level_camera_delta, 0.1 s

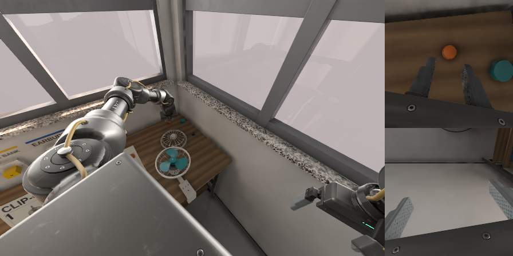R 312 375 57, 0 100 0, -77 0 64, 110. L -180 645 746, -14 88 46, 96 0 29, 38. Base. Head 40 45. Camera 711, 0 70 71, 100 0 0

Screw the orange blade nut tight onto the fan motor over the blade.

R500500500 L500521512500486500500 B500500500
